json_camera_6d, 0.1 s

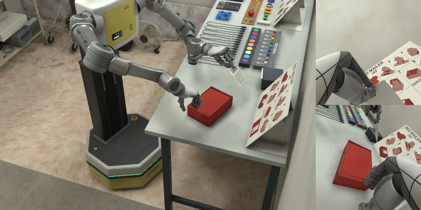R 150 8 1883, 4 75 66, 89 -33 31, 38, tips 14 24 134, 25 78 136, 6 78 135, -11 78 131. L 388 -203 2012, 68 72 10, -50 36 79, 0, tips 17 -43 134, 18 -55 135, 7 -48 68, -11 -46 60. Base. Camera 2240, -4 -74 -67
{"right": {"position": [0.150, 0.008, 1.883], "rotation": [-0.451, -0.580, 0.678, 0.892, -0.328, 0.313], "gripper": 0.038, "thumb": [0.014, 0.024, 0.134], "index": [0.025, 0.078, 0.136], "middle": [0.006, 0.078, 0.135], "ring": [-0.011, 0.078, 0.131]}, "left": {"position": [0.388, -0.203, 2.012], "rotation": [-0.535, 0.585, -0.609, -0.497, 0.364, 0.787], "gripper": 0.000, "thumb": [0.017, -0.043, 0.134], "index": [0.018, -0.055, 0.135], "middle": [0.007, -0.048, 0.068], "ring": [-0.011, -0.046, 0.060]}, "base": [0.000, 0.000, 0.000]}

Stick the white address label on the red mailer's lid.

{"right": {"position": [0.150, 0.008, 1.883], "rotation": [-0.451, -0.580, 0.678, 0.892, -0.327, 0.313], "gripper": 0.038, "thumb": [0.014, 0.024, 0.134], "index": [0.025, 0.078, 0.136], "middle": [0.006, 0.078, 0.135], "ring": [-0.011, 0.078, 0.131]}, "left": {"position": [0.349, -0.181, 1.991], "rotation": [-0.579, 0.562, -0.591, -0.486, 0.344, 0.803], "gripper": 0.000, "thumb": [0.016, -0.052, 0.131], "index": [0.020, -0.045, 0.132], "middle": [0.007, -0.048, 0.068], "ring": [-0.011, -0.046, 0.061]}, "base": [0.000, 0.000, 0.000]}
